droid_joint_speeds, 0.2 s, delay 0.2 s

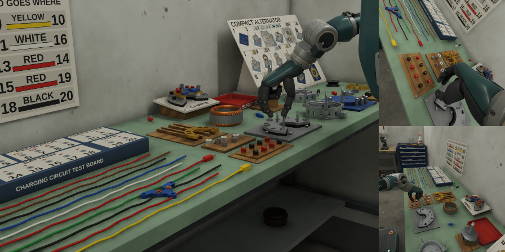R joints 91 77 -107 127 65 -43 24, 444 -194 78, 1 -1 -100, 82 58 0, 20, tips 15 29 124, 24 63 125, 6 64 125, -10 40 66, -21 39 59. Torso joints 710. Base. Camera -178 815 368, 66 -71 -27, -74 -67 -4

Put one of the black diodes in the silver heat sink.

[-0.24, -0.07, -0.05, -0.02, -0.33, 0.17, 0.15, 0.77, 0.000, 0.000, 0.000, 0.000, 0.000, 0.000, 0.000, 0.000, 0.000, 0.000, 0.000, 0.000, 0.000, 0.000, 0.000, -0.001, 0.000, 0.000, 0.00]
